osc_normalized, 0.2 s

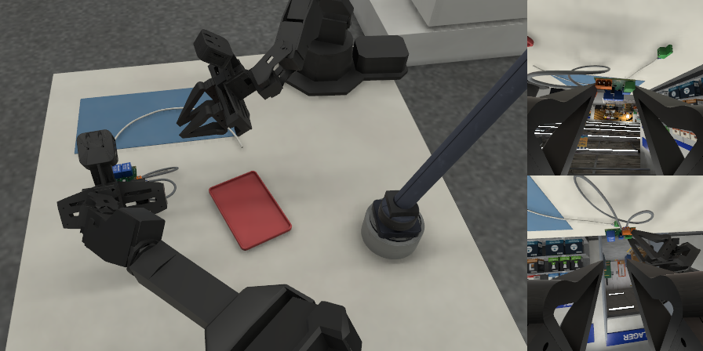R 348 -120 169, 84 20 -50, -22 98 3, 27. L 455 -47 92, 12 -76 -64, 99 17 -2, 42. Camera 251 448 735, -4 -63 -78, -100 5 1

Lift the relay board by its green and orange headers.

[0.077, 0.060, -0.070, -0.004, -0.002, 0.003, 0.18, -0.024, -0.047, 0.097, 0.006, 0.000, 0.092, 0.03]
